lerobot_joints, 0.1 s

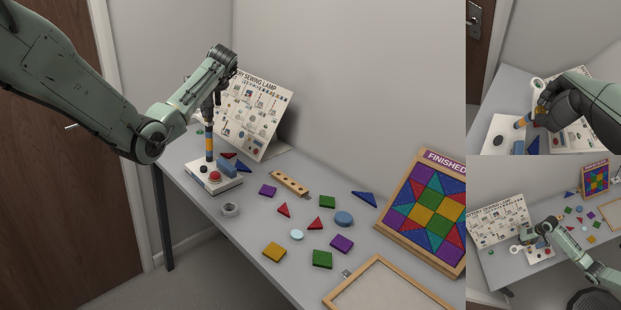R joints 0 30 81 26 -83 -42, 723 105 223, 1 2 -100, 70 71 2, 17, tips 20 38 148, 30 74 149, 7 74 149, -13 48 75. Torso joints 837. Base. Camera -82 -475 704, 72 43 -54, 52 -85 2
{"j1.pos": 0.0, "j2.pos": 30.2, "j3.pos": 81.4, "j4.pos": 26.4, "j5.pos": -83.5, "j6.pos": -41.6, "grip.pos": 15, "thumb_x.pos": 20.0, "thumb_y.pos": 37.8, "thumb_z.pos": 147.9, "index_x.pos": 30.4, "index_y.pos": 74.5, "index_z.pos": 149.1, "middle_x.pos": 7.4, "middle_y.pos": 73.8, "middle_z.pos": 149.3, "ring_x.pos": -13.4, "ring_y.pos": 48.3, "ring_z.pos": 75.3, "t1.pos": 836.9, "forward.pos": 0.0, "left.pos": 0.0, "turn_left.pos": 0.0}

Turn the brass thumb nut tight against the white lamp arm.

{"j1.pos": -2.9, "j2.pos": 26.3, "j3.pos": 87.8, "j4.pos": 15.6, "j5.pos": -79.2, "j6.pos": -23.0, "grip.pos": 2, "thumb_x.pos": 21.3, "thumb_y.pos": 57.6, "thumb_z.pos": 141.6, "index_x.pos": 28.8, "index_y.pos": 65.1, "index_z.pos": 146.0, "middle_x.pos": 7.1, "middle_y.pos": 64.2, "middle_z.pos": 145.5, "ring_x.pos": -13.4, "ring_y.pos": 48.3, "ring_z.pos": 72.9, "t1.pos": 837.0, "forward.pos": 0.0, "left.pos": 0.0, "turn_left.pos": 0.0}
